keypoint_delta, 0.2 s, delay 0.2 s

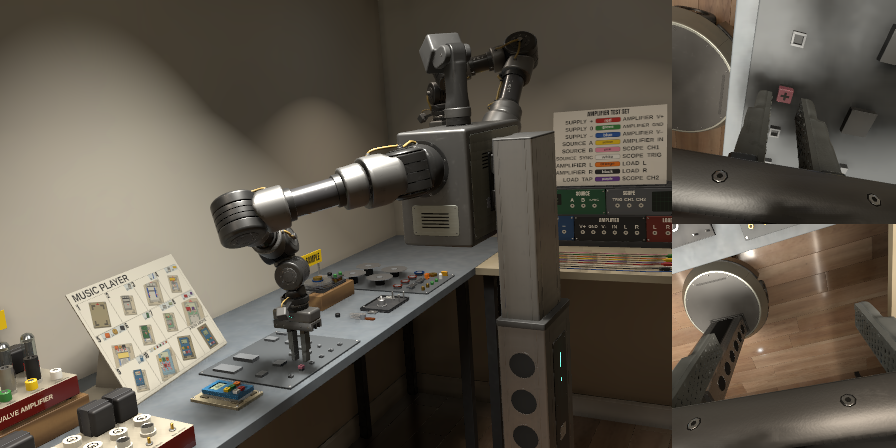R 340 187 2249, 0 100 0, 55 0 84, 110. L -140 585 1610, 0 100 0, -86 0 52, 21. Base. Camera 623, -2 16 99, 100 9 0

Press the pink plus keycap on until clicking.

R500500500 L500517500499500500499500500 B500500500
